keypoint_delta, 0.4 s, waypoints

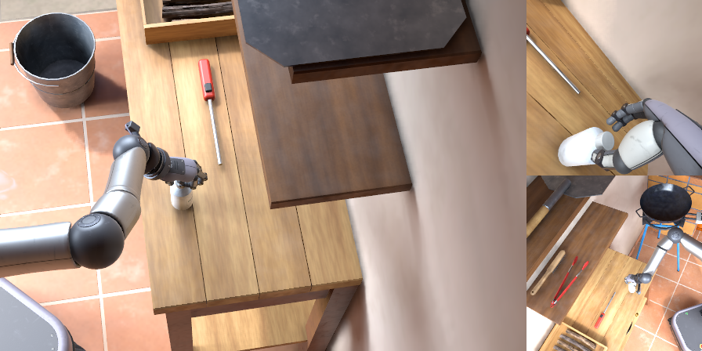R -72 1684 764, 0 100 0, 99 0 11, 37, tips 13 14 104, 20 64 105, 5 65 105, -8 34 55. Camera 1789, 5 91 42, 100 -6 0

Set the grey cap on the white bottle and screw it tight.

R497500502524501460479500539t500500500i500499500r500500499
